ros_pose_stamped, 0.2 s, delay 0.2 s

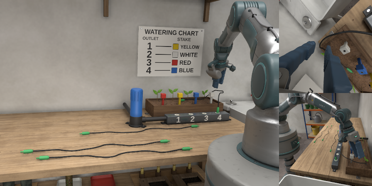R 813 -315 158, 39 -19 -90, -42 83 -36, 31. Base. Camera -401 451 405, 94 -25 -22, -25 -97 3
pose: {position: {x: 0.8129, y: -0.3149, z: 0.1582}, orientation: {x: -0.249, y: 0.942, z: -0.144, w: 0.170}}
gripper: {position: 0.0310}
base: {forward: 0.0000, left: 0.0000, turn_left: 0.000}

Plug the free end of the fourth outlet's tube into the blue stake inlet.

pose: {position: {x: 0.8184, y: -0.3327, z: 0.1404}, orientation: {x: -0.341, y: 0.905, z: -0.161, w: 0.199}}
base: {forward: 0.0001, left: -0.0002, turn_left: 0.000}
